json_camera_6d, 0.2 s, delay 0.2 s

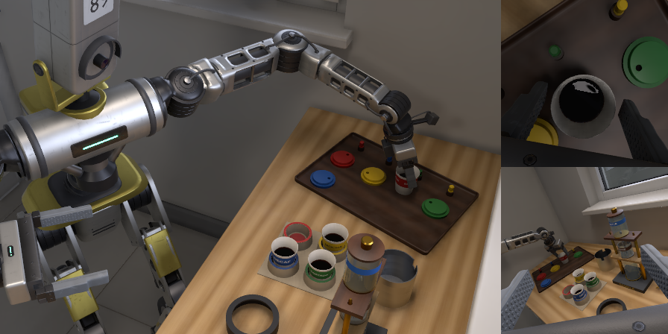R -231 111 849, 93 -19 32, 35 71 -61, 110. L 395 13 1465, 32 72 62, 2 64 -76, 74. Base. Camera 1025, 0 -76 -65
{"right": {"position": [-0.231, 0.111, 0.849], "rotation": [0.115, -0.680, -0.724, 0.355, 0.709, -0.610], "gripper": 0.110}, "left": {"position": [0.395, 0.013, 1.465], "rotation": [0.946, -0.261, -0.194, 0.021, 0.645, -0.764], "gripper": 0.074}, "base": [0.000, 0.000, 0.000]}

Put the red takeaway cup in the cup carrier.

{"right": {"position": [-0.231, 0.111, 0.849], "rotation": [0.115, -0.680, -0.724, 0.355, 0.709, -0.610], "gripper": 0.110}, "left": {"position": [0.395, 0.013, 1.465], "rotation": [0.946, -0.260, -0.195, 0.020, 0.645, -0.764], "gripper": 0.055}, "base": [0.000, 0.000, 0.000]}
